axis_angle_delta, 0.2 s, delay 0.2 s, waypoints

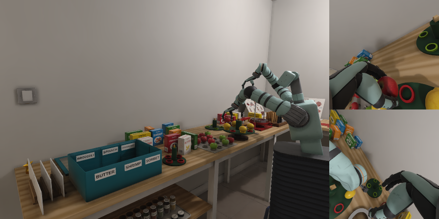R 452 -200 413, 0 0 -100, 100 0 0, 55, tips 13 5 104, 18 73 105, 3 73 105. L 583 -89 149, 0 1 -100, -92 -40 0, 46, tips 13 -8 105, 18 -66 105, 3 -67 105. Base. Camera 103 1594 479, 56 -82 -15, -83 -56 1

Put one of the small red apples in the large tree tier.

right position: 0.1 0.1 0.0; rotation: -0.81 -0.30 -0.50 0.3; gripper: 5.6; thumb: 0.0 0.0 0.0; index: 0.0 0.0 0.0; middle: 0.0 0.0 0.0
left position: -0.3 -1.5 -3.8; rotation: 0.02 -0.65 -0.76 0.7; gripper: 3.2; thumb: 0.0 -1.2 -0.1; index: 0.0 0.7 -0.1; middle: 0.0 0.5 -0.1
base: 0.0 -0.1 0.0
